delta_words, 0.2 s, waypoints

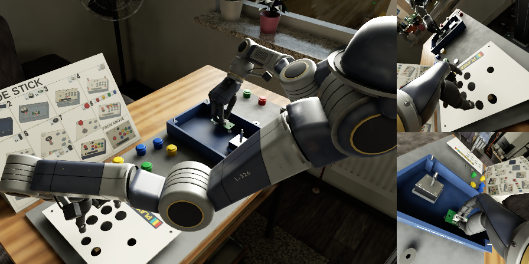R 94 660 908, -3 100 -2, -74 -4 -67, 8, tips 14 33 124, 25 55 125, 7 57 125, -10 43 56, -22 42 51. L -219 643 491, 0 100 0, -68 0 -74, 55, tips 15 1 125, 15 -95 126, 6 -43 74, -10 -40 66, -22 -39 60. Base. Camera 715, 1 62 78, 100 -2 0

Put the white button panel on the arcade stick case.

R right 0 close 8t506529487i496487494m498486492r500500500l501499501 L right 3 down 10 near 3 ccw 1 close 1t501500500i500500500m500500501r500500500l500500500 B500500500
